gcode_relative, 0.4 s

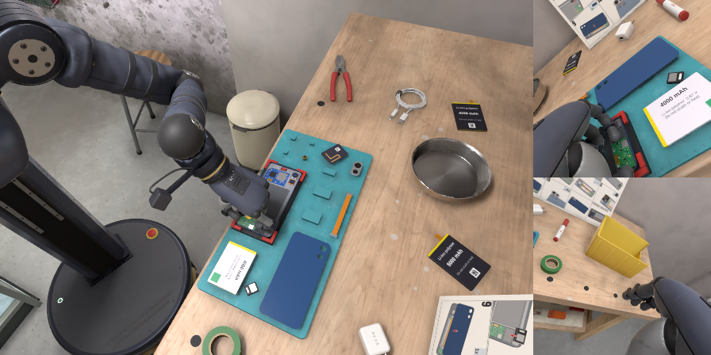R 373 13 280, 0 0 -100, 100 0 0, 96, tips 15 -12 123, 21 106 124, 4 106 125, -13 107 122, -28 104 102. L 433 359 20, 0 0 -100, -91 -41 0, 19, tips 17 -23 106, 17 -70 108, 6 -45 64, -10 -42 57, -21 -41 52. Base. Camera 700 217 616, -45 33 -83, 66 75 -6

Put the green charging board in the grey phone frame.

T2 G91 G1 X0.0 Y0.0 Z0.0 A0.0 B0.0 C0.0 S21.8
T2 M100 (thumb) 0.0 3.5 0.5
T2 M100 (index) -0.3 -3.5 0.6
